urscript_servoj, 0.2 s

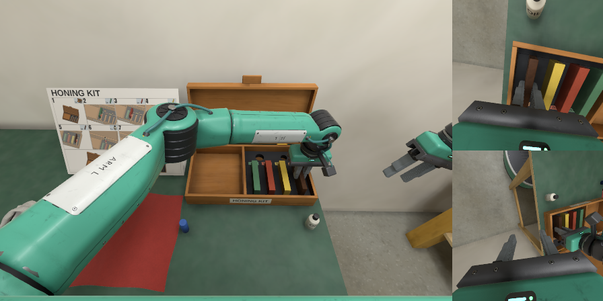R joints 75 90 -77 115 -73 79 -156, 440 -438 993, 1 35 -94, 1 94 35, 51. L joints 80 -18 -100 60 -95 80 -102, 533 -246 860, 0 0 -100, 2 100 0, 14. Torso joints 646. Base. Head 0 48. Camera 133 -4 1435, 66 0 -75, 0 -100 0
servoj([1.3093, 1.5623, -1.3494, 2.0114, -1.2709, 1.3767, -2.7212]) # right
rq_move(137) # right
servoj([1.4014, -0.3109, -1.7433, 1.0403, -1.6539, 1.3878, -1.7846]) # left
rq_move(223) # left
set_torso([0.646])
set_base([0.000, 0.000, 0.0000])
set_head([0.0002, 0.8459])

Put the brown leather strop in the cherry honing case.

servoj([1.3939, -0.3128, -1.7482, 1.0337, -1.6571, 1.3816, -1.7878]) # left
rq_move(240) # left
set_base([0.000, 0.000, 0.0003])
